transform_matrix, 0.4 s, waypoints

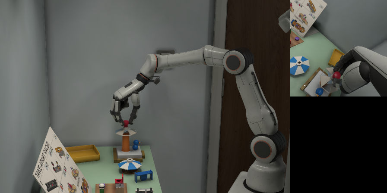R 700 -3 936, 0 1 -100, 79 62 0, 19, tips 22 46 176, 34 86 178, 8 86 177, -14 60 80, -31 59 72. Camera -198 1708 1581, 41 -87 -26, -90 -43 1
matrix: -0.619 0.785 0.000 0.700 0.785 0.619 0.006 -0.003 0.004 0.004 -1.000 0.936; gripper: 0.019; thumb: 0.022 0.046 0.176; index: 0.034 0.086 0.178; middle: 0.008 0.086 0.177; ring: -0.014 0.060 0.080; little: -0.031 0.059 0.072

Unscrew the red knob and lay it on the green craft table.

matrix: -0.589 0.808 -0.001 0.699 0.808 0.589 0.006 -0.003 0.006 0.003 -1.000 0.938; gripper: 0.007; thumb: 0.022 0.045 0.176; middle: 0.008 0.086 0.178; ring: -0.015 0.060 0.079; little: -0.030 0.059 0.072
